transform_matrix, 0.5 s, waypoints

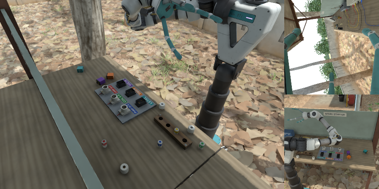R 442 52 574, 7 98 -19, -62 -11 -77, 175, tips 0 -96 200, 83 48 200, -83 48 200. Base. Camera 897 378 775, -46 -60 -65, -80 60 1
matrix: 0.779 -0.624 0.066 0.442 -0.173 -0.111 0.979 0.052 -0.603 -0.773 -0.194 0.574; gripper: 0.175; thumb: 0.000 -0.096 0.200; index: 0.083 0.048 0.200; middle: -0.083 0.048 0.200
base: 0.000 0.000 0.000

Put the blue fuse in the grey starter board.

matrix: 0.905 -0.385 0.180 0.456 -0.366 -0.491 0.791 0.055 -0.216 -0.782 -0.585 0.532
